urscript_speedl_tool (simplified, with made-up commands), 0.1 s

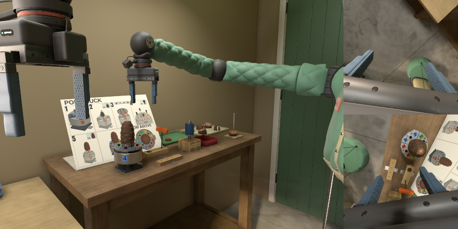R -108 83 879, -1 100 0, -95 -1 31, 76. L -168 54 326, 0 100 0, 30 0 95, 110. Base. Camera 350, 0 16 99, 100 1 0

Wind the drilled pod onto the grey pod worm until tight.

right: speedl(in_tool([-0.014, -0.033, 0.002, 0.00, 0.00, 0.00]), a=5)
right: rq_move(79)
left: speedl(in_tool([0.000, 0.000, 0.000, 0.00, 0.00, 0.00]), a=5)
left: rq_move(0)
set_base([0.000, 0.000, 0.00])
